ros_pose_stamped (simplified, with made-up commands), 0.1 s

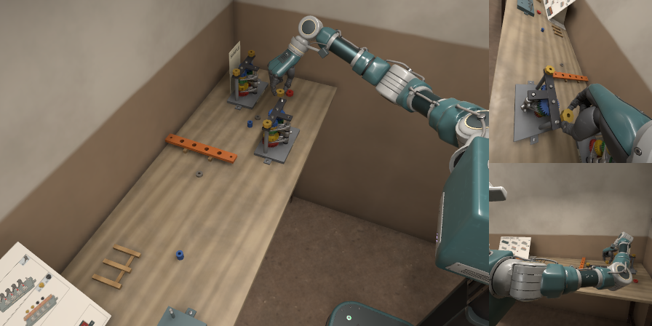R 608 -432 180, 1 0 -100, 62 78 1, 13, tips 15 27 124, 15 65 125, 6 46 62, -10 43 56, -22 42 51. Base. Camera 316 546 924, 27 -62 -74, -92 -40 0
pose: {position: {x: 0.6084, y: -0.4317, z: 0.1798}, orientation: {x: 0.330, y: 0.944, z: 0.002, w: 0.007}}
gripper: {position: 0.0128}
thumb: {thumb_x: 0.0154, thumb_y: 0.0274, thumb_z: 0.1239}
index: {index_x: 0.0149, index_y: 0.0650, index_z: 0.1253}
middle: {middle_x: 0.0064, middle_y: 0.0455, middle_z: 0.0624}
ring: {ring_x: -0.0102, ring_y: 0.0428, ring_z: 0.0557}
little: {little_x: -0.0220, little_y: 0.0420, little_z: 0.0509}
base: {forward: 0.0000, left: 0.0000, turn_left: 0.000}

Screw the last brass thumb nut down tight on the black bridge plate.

pose: {position: {x: 0.6088, y: -0.4318, z: 0.1765}, orientation: {x: 0.330, y: 0.944, z: 0.001, w: 0.007}}
gripper: {position: 0.0000}
thumb: {thumb_x: 0.0160, thumb_y: 0.0395, thumb_z: 0.1208}
index: {index_x: 0.0170, index_y: 0.0529, index_z: 0.1223}
middle: {middle_x: 0.0064, middle_y: 0.0456, middle_z: 0.0623}
ring: {ring_x: -0.0106, ring_y: 0.0422, ring_z: 0.0558}
little: {little_x: -0.0216, little_y: 0.0420, little_z: 0.0511}
base: {forward: 0.0000, left: 0.0002, turn_left: 0.000}
